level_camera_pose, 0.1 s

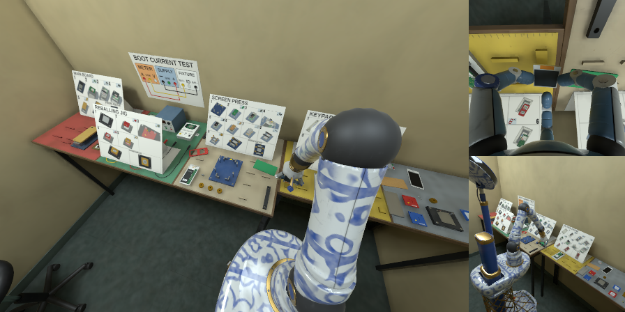R 263 665 424, 8 96 27, -67 -15 73, 34, tips 0 -30 133, 22 14 133, -18 10 130. Base. Camera 726, 0 77 64, 100 0 0
R566666356508596527433485573034t500500500i500500500m500500500 B500500500

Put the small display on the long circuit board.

R581666357507597523433487573020t500503499i498494498m500501500
